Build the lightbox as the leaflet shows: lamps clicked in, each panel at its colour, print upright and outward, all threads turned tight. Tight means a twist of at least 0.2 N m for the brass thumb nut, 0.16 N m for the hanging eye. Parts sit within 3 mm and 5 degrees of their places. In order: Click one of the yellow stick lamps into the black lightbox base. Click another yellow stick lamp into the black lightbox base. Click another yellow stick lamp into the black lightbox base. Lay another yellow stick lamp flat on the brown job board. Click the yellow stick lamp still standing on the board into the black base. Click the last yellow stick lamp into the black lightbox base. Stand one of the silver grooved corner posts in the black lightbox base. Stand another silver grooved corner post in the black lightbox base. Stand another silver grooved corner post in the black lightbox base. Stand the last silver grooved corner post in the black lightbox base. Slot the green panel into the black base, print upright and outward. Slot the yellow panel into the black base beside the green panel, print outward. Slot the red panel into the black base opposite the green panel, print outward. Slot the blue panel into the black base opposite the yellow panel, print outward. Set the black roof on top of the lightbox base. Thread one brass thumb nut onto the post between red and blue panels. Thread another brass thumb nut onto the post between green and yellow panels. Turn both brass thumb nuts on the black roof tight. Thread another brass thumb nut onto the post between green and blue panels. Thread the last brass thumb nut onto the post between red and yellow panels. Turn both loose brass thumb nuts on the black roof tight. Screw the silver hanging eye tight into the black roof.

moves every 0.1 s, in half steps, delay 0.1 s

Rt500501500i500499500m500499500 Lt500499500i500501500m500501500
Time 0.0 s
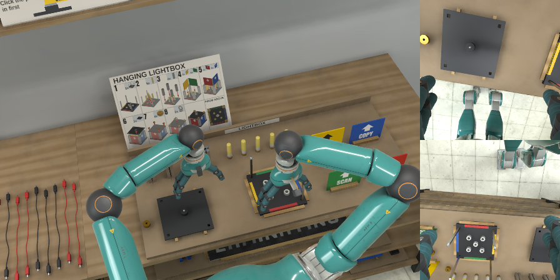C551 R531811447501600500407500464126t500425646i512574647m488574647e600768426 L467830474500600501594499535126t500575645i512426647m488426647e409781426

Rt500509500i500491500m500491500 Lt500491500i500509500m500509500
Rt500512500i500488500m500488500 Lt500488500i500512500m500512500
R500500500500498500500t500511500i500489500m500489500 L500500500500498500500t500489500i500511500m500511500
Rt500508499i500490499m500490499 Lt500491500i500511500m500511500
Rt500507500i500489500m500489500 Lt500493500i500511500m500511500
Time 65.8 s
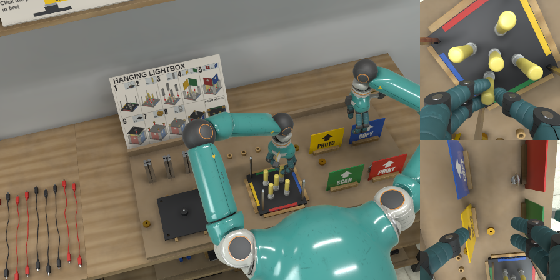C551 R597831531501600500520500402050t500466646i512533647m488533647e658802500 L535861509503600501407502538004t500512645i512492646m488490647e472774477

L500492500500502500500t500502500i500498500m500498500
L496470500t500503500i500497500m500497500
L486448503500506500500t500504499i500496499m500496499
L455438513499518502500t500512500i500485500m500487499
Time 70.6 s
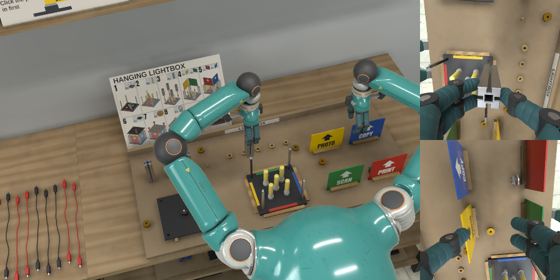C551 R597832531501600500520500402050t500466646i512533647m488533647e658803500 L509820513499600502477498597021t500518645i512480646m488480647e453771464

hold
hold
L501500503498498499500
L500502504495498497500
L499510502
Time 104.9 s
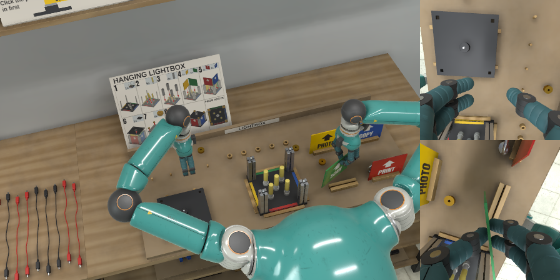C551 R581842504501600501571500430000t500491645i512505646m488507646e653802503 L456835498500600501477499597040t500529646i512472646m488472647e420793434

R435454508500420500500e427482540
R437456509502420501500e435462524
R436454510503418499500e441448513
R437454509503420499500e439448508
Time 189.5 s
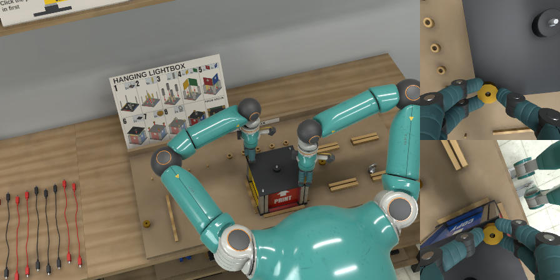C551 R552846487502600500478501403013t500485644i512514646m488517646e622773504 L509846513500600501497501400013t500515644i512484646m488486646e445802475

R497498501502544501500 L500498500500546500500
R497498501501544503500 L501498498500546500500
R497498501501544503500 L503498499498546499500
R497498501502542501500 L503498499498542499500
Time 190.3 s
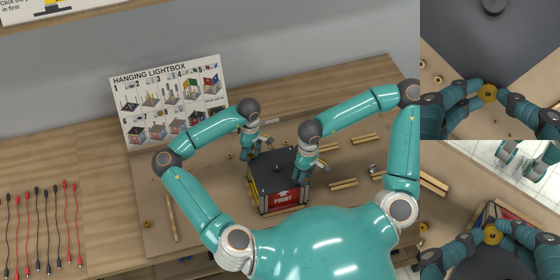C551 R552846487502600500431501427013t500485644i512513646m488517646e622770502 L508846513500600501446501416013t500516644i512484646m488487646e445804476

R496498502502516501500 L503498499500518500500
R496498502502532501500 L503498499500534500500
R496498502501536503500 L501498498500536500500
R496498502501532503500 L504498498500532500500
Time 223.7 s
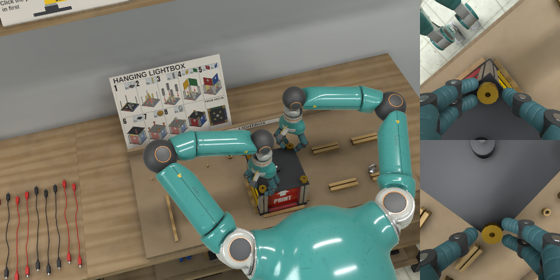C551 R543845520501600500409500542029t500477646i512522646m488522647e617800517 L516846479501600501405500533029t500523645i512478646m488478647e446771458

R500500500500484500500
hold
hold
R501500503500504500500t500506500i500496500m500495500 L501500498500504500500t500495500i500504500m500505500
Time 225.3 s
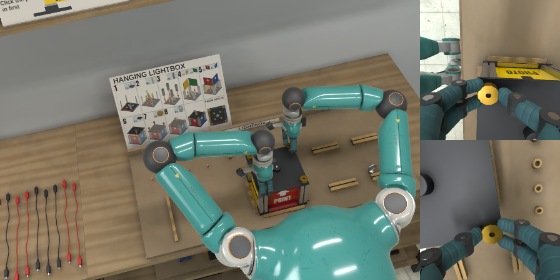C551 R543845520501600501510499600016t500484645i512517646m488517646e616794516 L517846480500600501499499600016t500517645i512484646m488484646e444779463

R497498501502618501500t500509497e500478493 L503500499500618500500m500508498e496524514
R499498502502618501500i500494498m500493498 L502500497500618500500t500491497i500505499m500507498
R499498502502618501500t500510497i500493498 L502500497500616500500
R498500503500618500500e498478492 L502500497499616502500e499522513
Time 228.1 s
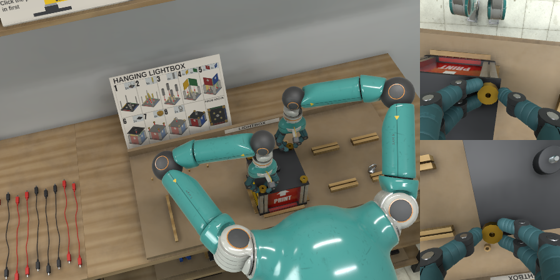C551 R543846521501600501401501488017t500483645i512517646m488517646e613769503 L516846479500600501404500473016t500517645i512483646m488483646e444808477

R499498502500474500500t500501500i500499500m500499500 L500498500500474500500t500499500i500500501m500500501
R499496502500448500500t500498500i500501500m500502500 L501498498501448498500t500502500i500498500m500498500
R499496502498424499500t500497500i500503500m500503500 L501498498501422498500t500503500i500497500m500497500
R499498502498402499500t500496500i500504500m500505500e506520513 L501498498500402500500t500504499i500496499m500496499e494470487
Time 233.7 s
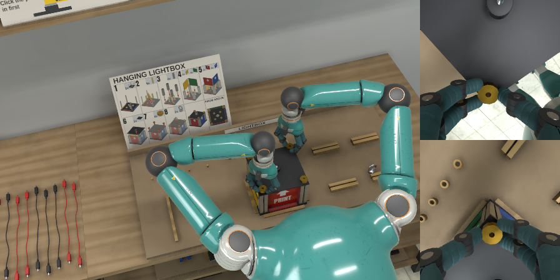C551 R542846521501600500568499427016t500483645i512516646m488517646e616784512 L517846479501600501576500435016t500517645i512484645m488484646e442796471

R502500501500618500500t500505499m500497499 L498500499502618501500
R502500501500618500500t500506498i500495498m500495498 L498500499502616501500
R502500501500620500500e497474486 L497500501500618500500e503528511
R502500501500618500500t500505498i500496498m500496499 L497500501499618502500
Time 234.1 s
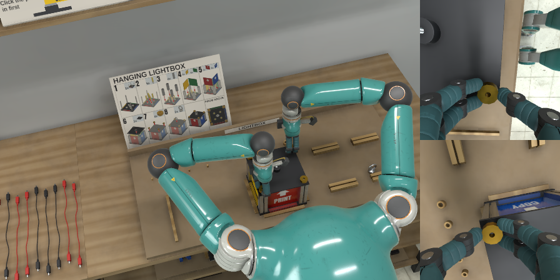C551 R543846521501600500487500401016t500484645i512517646m488517646e615779509 L517846479501600501499501400016t500516645i512483646m488484646e443802474

R501500498502616501500 L497500501500618500500
R501500498502616501500 L499500502500618500500e507528511
R501498498500616500500 L499500502502616501500e503516507
R500498500500610500500 L499500502502608501500e502500501
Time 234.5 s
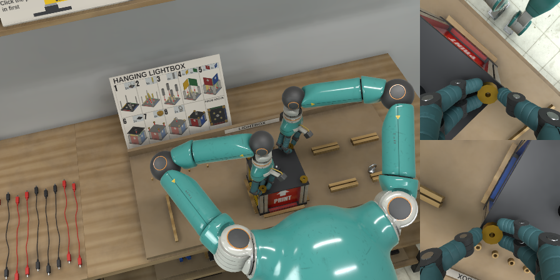C551 R543846521501600500416501446016t500484645i512517646m488517646e614773506 L516846479501600501423502436016t500516645i512483646m488484646e443807476

R500500500500594500500e491476483 L499500502499592502500
R500498500500556500500 L499500502499556502500t500494498i500504499m500504499
R499498502500520500500 Lt500496498i500503499
Rt500504499i500497499m500497499
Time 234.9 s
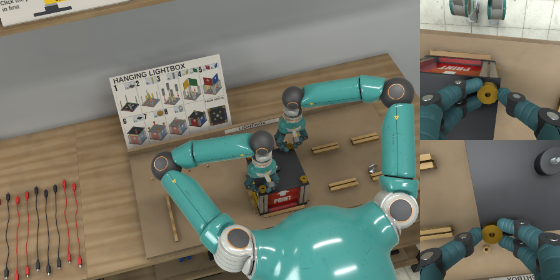C551 R543846521501600500401501487016t500483645i512517646m488517646e613770503 L516846479501600501403501475016t500516645i512483646m488484646e444808476

Ri500496499 L500500500500500500500m500504499
Ri500497499 L500500500500498500500t500496499i500502499m500503499
R499498502500488500500t500501500i500499500m500499500 L500500500500490500500t500499500i500501500m500501500
R499498502500474500500t500499500i500501500m500501500 L500498500500474500500t500501500i500499500m500499500
R499496502500448500500t500498500i500502500m500502500 L500496500500448500500t500502500i500498500m500498500e494480494
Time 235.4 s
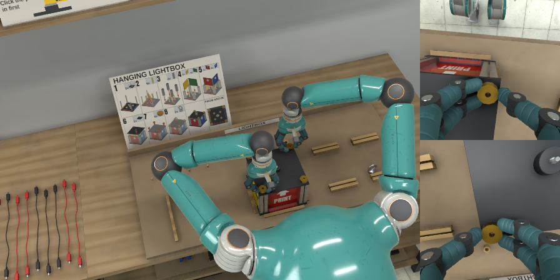C551 R543846521501600500402501482017t500482646i512517646m488517646e613771504 L516846479501600501405501470017t500517645i512483646m488483646e444808476

R499496502500422500500t500497500i500503500m500504500 L501496498500422500500t500503500i500496500m500497500
R499498502500402500500t500497500i500503500m500504500 L501498498500404500500t500503500m500497500e494468487
R500500500500392500500t500498499 L501500498501392498500m500497500
R500500500498386499500 L501500498501386498500t500502500
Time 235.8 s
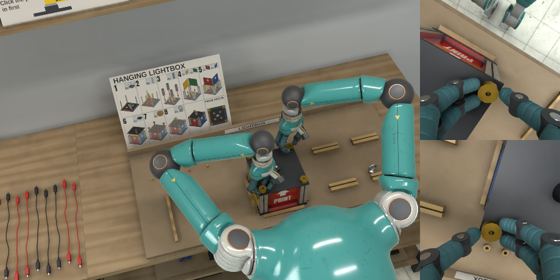C551 R543845521501600500430501429024t500479646i512520646m488521646e615775507 L516846479501600501439501421024t500520645i512479646m488480646e443802474

R497500501498386499500t500498500e502520513 L503500499500386500500t500502500e497472489
R497502501500386500500m500501500 L502500501498386499500t500502500i500499500m500499500
R498502499500384500500i500501500 L502500501499384497500
R498500499500386500500 L502500501501386498500m500499500e498474487
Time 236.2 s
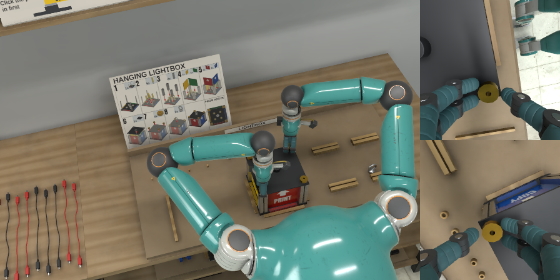C551 R543845521501600500506500400027t500477645i512521646m488522646e615781510 L517846479501600501518501402027t500523645i512478646m488479646e442796471

R497500501500386500500 L502500501500386500500
R498500499500386500500e499518509 L502498501500386500500e504468489
R499502497500386500500 L502500501500386500500
R499500497500386500500 L502500501501386498500
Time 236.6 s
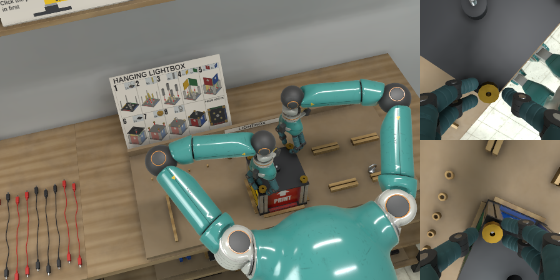C551 R542845521501600500579500439028t500477646i512522646m488522646e616785512 L517845479501600502586500449028t500523645i512478646m488478646e443790469

R501500498500386500500 L501500503499386497500e499476486
R499500497500386500500 L499500502498386499500
R499500497501386498500e499514506 L499498502500386500500
R499500497500386500500 L499500502500388500500
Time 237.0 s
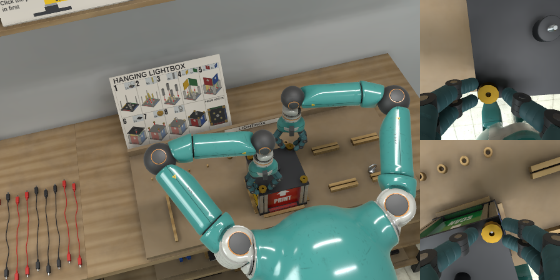C551 R542845520501600501598499519028t500477646i512522646m488522646e616789514 L517846479501600501595499531028t500523645i512478646m488478646e443785466

R501500498498386499500 L499500502500388500500e504474486
R503502499500386500500 L499500502500386500500
R503500499500386500500e501516505 L499498502500384500500
R503500499500386500500 L497500501498386499500
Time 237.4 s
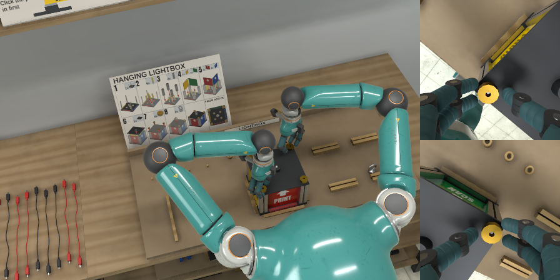C551 R542845520500600500550499587028t500477646i512522646m488522646e617794515 L517846480500600501540499592028t500523645i512478646m488478646e444780464

R501500498500386500500 L497500501501388498500e503474483
R500500500500386500500 L497500501500386500500
R502500501500384500500 L498500499500384500500
R503502502500386500500e500516504 L498502499498386499500
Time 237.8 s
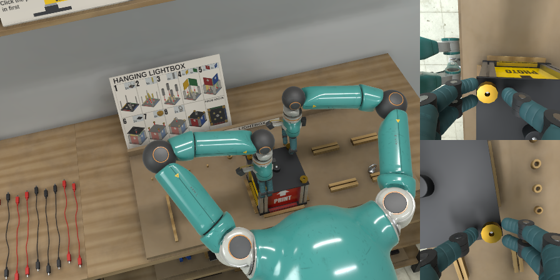C551 R543845520500600500468500595028t500477646i512522646m488522646e617798517 L517846480500600501458499591028t500523645i512478646m488478646e445775461

R502502501500388500500 L498502499498388499500e500492493
R502502501500396500500 L499502497500396500500
R502504501499410497500 L499502497500412500500
R500502500500446500500 L500502500500446500500
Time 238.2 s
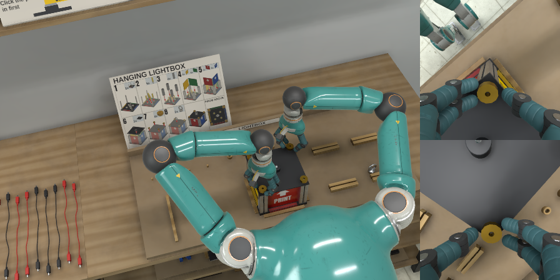C551 R543846520500600500410500544028t500477646i512522646m488522646e616801518 L516846480501600501406500534028t500523645i512478646m488478646e445773459

R500502500500480500500 L500500500
hold
R500500500
Rt500504500i500497500m500496500 Lt500497500i500503500m500504500
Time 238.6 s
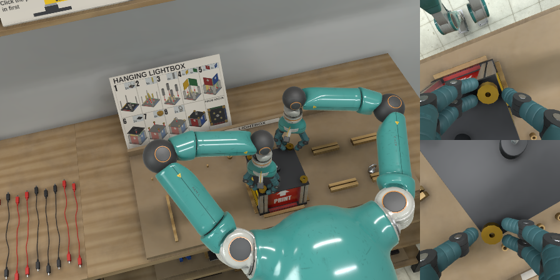C551 R543846520501600500404501529028t500477646i512522646m488522646e616802518 L516846479501600501402500519028t500523645i512478646m488478646e446772459

R500498500500502500500t500505500i500496500m500495500 L500500500500502500500t500496500i500504500
R500498500500504500500t500505500 L500502500500504500500m500504500
R500498500500508500500t500503500i500496500m500496500 L500502500500508500500t500496500i500504500m500504500
R500500500500516500500t500505498m500497499 L500500500500514500500t500498500i500501500m500501500
R498500499502532501500t500510496i500494498m500493497 L500500500500530500500t500493497i500505498m500505498
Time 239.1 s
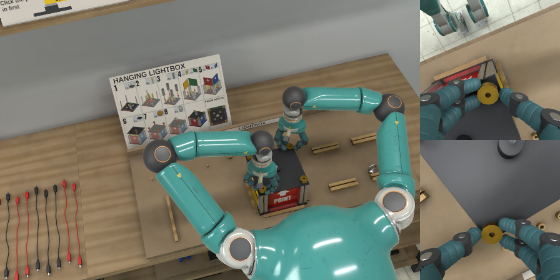C551 R543846520501600500405501531020t500481646i512518646m488519647e616801518 L516846479501600501402501522021t500519645i512481646m488482646e445772459

R498500499502550501500t500512495i500493497m500491496 L500500500500550500500t500488495i500509497m500509497
R498500499500578500500t500510496i500494498m500492497e503482495 L500500500500580500500t500488495i500510497m500509497
R498498499500602500500m500492498 L502500501500604500500t500489496m500509497e497518512
R498498499500614500500t500510497 L502500501500614500500t500489496
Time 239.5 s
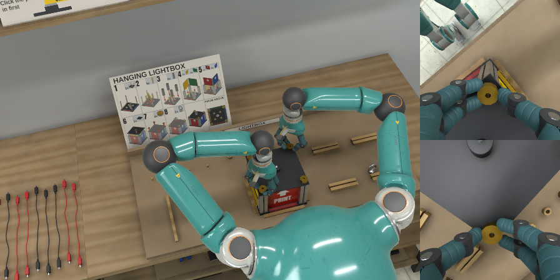C551 R543846520501600500430500572016t500483645i512516646m488517646e617798517 L517846480501600501423500564015t500516644i512484645m488484646e444776461

R498498499500618500500m500492498 L502500501502618501500m500509497
R497498501500618500500 L502500501502616501500
R497500501502618501500t500509497e500480493 L503500499499616502500e501518514
R497500501502620501500t500508497i500496499m500493498 L503500499499618502500i500507498m500508498
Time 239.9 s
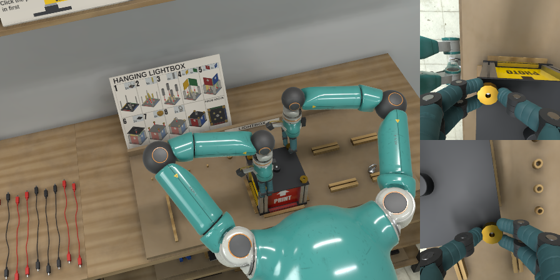C551 R543846520501600500509500600016t500483645i512516646m488517646e616795516 L517846480500600501498499600015t500516644i512484646m488484646e444781465

R497498501502620501500t500507497i500497499m500494498 L501500498500618500500t500490497m500507498
R497500501500618500500t500506498m500495498e500480493 L501500498500618500500
R499500502499618502500t500505498i500497499 L501500498500618500500t500491497i500506498e498520511
R499500502501618503500 L501500498500618500500t500492497i500505498m500506498
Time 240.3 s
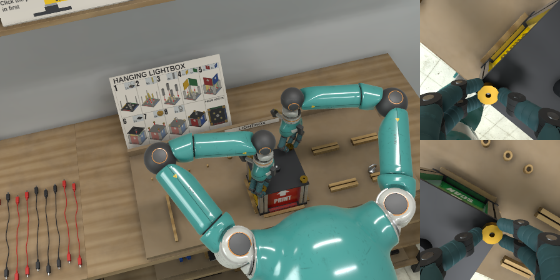C551 R542846520501600501583499556017t500484645i512517646m488518646e616790514 L517846480500600501576499565015t500516645i512484646m488484646e443787467

R499500502502618501500i500497499 L499500497500616500500t500493497
R499500502500616500500e496476491 L499500497500616500500i500504498m500505498e497528512
R501498503500618500500 L499500497500618500500t500494498i500504499
R501498503500618500500 L499500497500618500500m500504499e499520509
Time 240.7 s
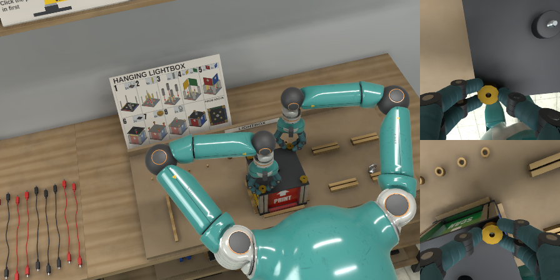C551 R542846521501600501596499472017t500483645i512517646m488518646e616786513 L517846479501600501599500484016t500517645i512484646m488484646e443793470

R502500501500618500500 L499500497500618500500t500493498
R502500501502616501500t500506498 L498500499500616500500
R502500501502618501500e498476487 L498502499500616500500e500528512
R502498501499618502500i500496499 L498502499500618500500
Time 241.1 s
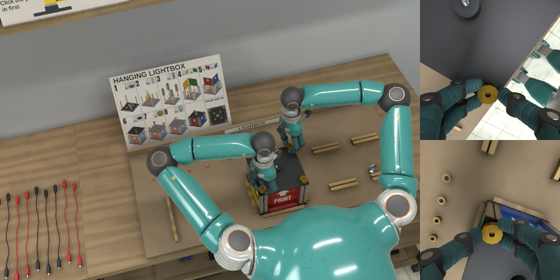C551 R542846521501600501540500408017t500483645i512516646m488517646e615782510 L517846479501600501551500414016t500517645i512483646m488484646e443798472

R502500501499616502500 L498500499500618500500t500495498
R503500499500618500500e498472485 L497500501500618500500i500504499e504528509
R501498498500618500500 L497502501500616500500t500496498
R501500498502618501500 L497502501502616501500i500503499m500504499
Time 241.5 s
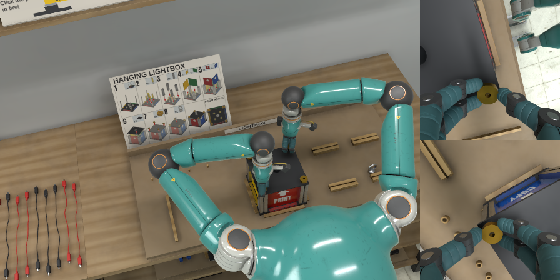C551 R543846521501600500456501410016t500483645i512516646m488517646e615776508 L517846479501600501468501405016t500517645i512483646m488484646e443804475

R501500498502618501500 L499500502499616502500e509524512
R501500498500608500500 L499500502499608502500t500495498
R498500499499592502500 L499502502500594500500t500494498i500504498m500505498
R500498500500556500500e496482488 L500502500500556500500
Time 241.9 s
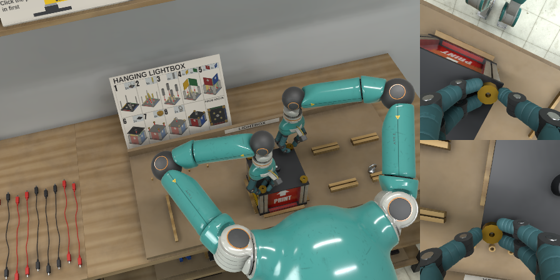C551 R543846521501600500404501471016t500483645i512516646m488517646e614772505 L516846479501600501409501459016t500517645i512483646m488484646e444810477

R500498500500522500500i500497499 L500500500500520500500
Rm500496499 L500500500500504500500t500493497i500505499m500505498
Lt500495499i500503500m500503499
Lt500495498
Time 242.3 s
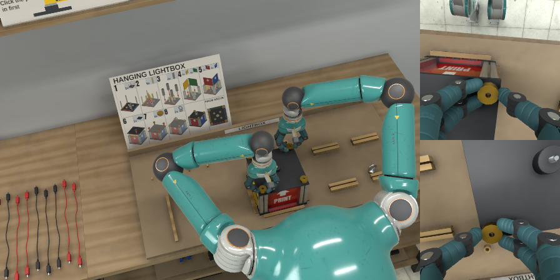C551 R543846521501600500401501488017t500483645i512516646m488517646e613771504 L516847479501600501403501475016t500517645i512483646m488484646e445811477

R500500500500498500500t500504498i500498499m500497499 L500500500500498500500t500496499
R500498500500488500500t500501500i500499500m500499500 L500500500500488500500t500499499i500501499m500501499
R499496502500474500500t500499500i500501500m500501500 L500498500500474500500t500501500i500499500m500499500
R499496502500448500500t500498500i500502500m500502500 L501498498500448500500t500502500i500498500m500498500e493476491
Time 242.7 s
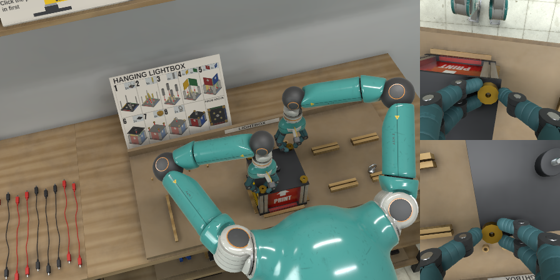C551 R543846521501600500402501479018t500482646i512517647m488518646e614771504 L516846479501600501406501466018t500518645i512483646m488483646e444811477

R499496502500424500500t500497500i500503500m500504500e504508505 L501496498500422500500t500503500i500496500m500497500e490450482
R500498500500404500500t500497500i500504500m500504500 L501498498500402500500t500503500e492446479
R498500499501392498500t500497500m500502500 L501498498500390500500m500498500
R499502502501388498500t500497500m500501500 L501500498500384500500
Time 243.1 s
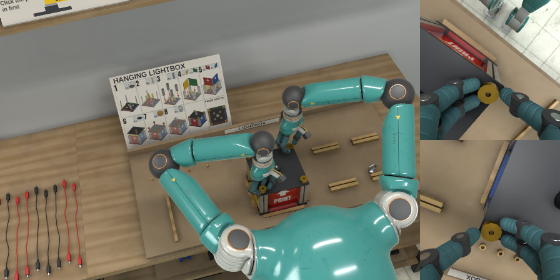C551 R543845521501600500437501423026t500478646i512521647m488521646e615775506 L517846479500600501449501414024t500521645i512479646m488480646e443801474

R499502502498386499500 L502500501501382498500e497470486
R497500501498386499500m500501500 L502500501501384498500t500501500m500499500
R496500500500388500500 L502500501500384500500i500499500m500498500e498470487
R498502499500388500500 L502500501500384500500t500502500
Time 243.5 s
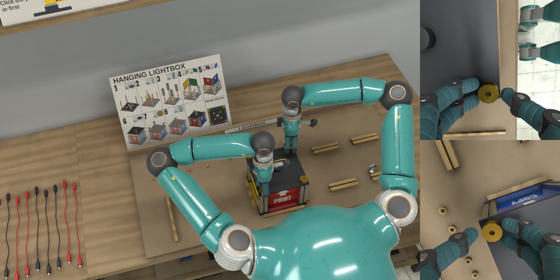C551 R542845521501600500516500401028t500477646i512522647m488522646e615780510 L517846479501600501532501405026t500522645i512479646m488479646e443795471

R498500499500388500500 L502498501501384498500
R498500499501386498500 L502498501501382498500
R498500499501386498500 L500500500500382500500
R499500497500386500500e500516507 L501500503500382500500
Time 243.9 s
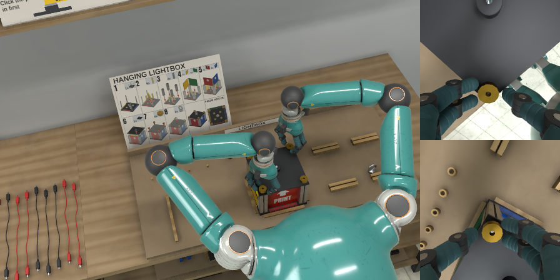C551 R542845521501600501584500446029t500477646i512522647m488522646e616786512 L517846479500600501593500463028t500523645i512478646m488478646e443790469

R499500497498388499500 L501500503500384500500
R499500497498386499500 L501500503500382500500
R499500497500386500500 L499500502500382500500e502470485
R501502498500388500500 L499500502501384498500
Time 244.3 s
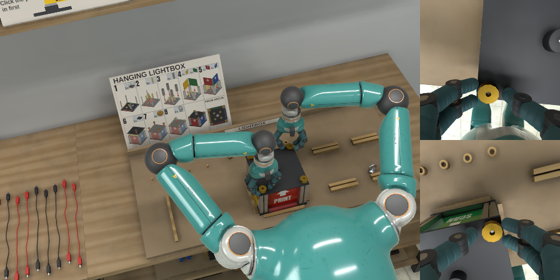C551 R542845520501600501596499526029t500477646i512522647m488522646e616790514 L517846480500600501588499547029t500524645i512478646m488478646e443785467

R502500497500388500500e503518507 L497498501501384498500
R501500498500388500500 L497500501500384500500
R503500499500386500500e501516505 L499500502500382500500
R503502499500386500500 L499500502500382500500
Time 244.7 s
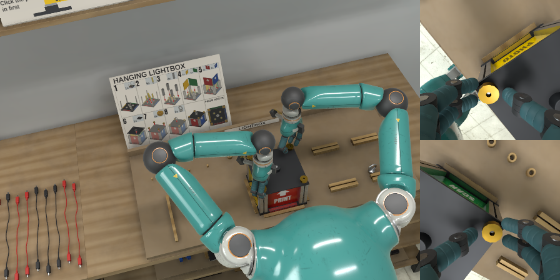C551 R542845520500600501545499589029t500477646i512522647m488522646e616794516 L517846480500600501521499598029t500524645i512478646m488478646e444780464

R503500499501388498500 L498500499500384500500e505474484
R503500499501386498500 L497502498498384499500
R500500500498386499500e500514504 L498502499500384500500e505474484
R502502501498386499500 L498502499500392500500
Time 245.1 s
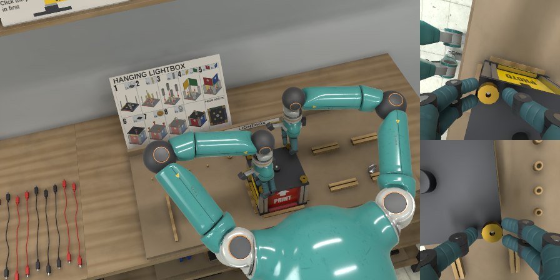C551 R543845520501600501464500593029t500477646i512522647m488522646e616798517 L516846480500600501439500579029t500524645i512478646m488478646e445775461

R502504501500388500500 L499502497500408500500
R502504501500396500500 L500502500500444500500
R501502503500412500500 L500500500500480500500
R501500503500446500500e497502501
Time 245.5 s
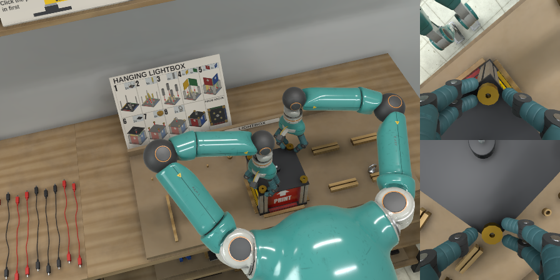C551 R543846520500600500410500543029t500477646i512522647m488522646e616802518 L516847480500600501411500546029t500524645i512478646m488478646e446773459

R500500500500480500500
hold
hold
R502502501500504500500t500505500i500496500m500496500 L499500502500502500500t500497500i500503500m500503500
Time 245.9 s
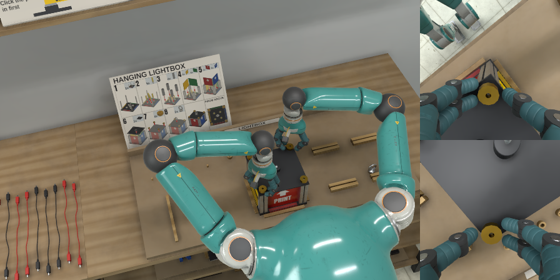C551 R543846520500600500406500534029t500477646i512522647m488522646e616801518 L516846479500600501411500546029t500524645i512478646m488478646e446773459

R502502501501506498500i500495500 L499500502500506500500t500496500i500504500m500504500
R500502500501508498500t500505500i500495500m500495500 L500500500500510500500
R498500499500514500500t500501500i500499500m500499500 L500500500500514500500t500496500i500504500m500504500
R500500500500530500500t500505498i500496499m500497499 L500500500500530500500t500498500i500501500m500501500e498500499
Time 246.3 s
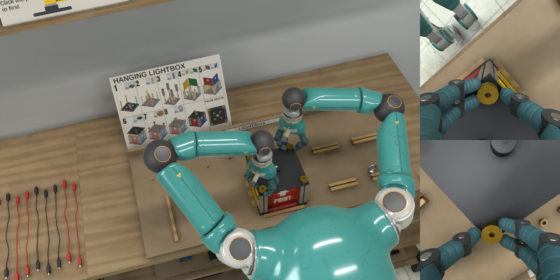C551 R543846520501600501409500541020t500481646i512518647m488519647e616801518 L516846480500600501414500552021t500520645i512482646m488481646e445773460

R500500500500550500500t500510496i500493497m500494498 L502500501500550500500t500492497i500506498m500506498
R499500497500576500500t500512495i500492497m500492497 L502500501500578500500t500489496i500509497m500509497
R498498499500596500500t500510496m500492497e503482495 L502500501500602500500t500492497i500506498m500507498
R498498499502606501500t500509497i500492498m500491498 L502500501500614500500t500492497i500506498m500507498
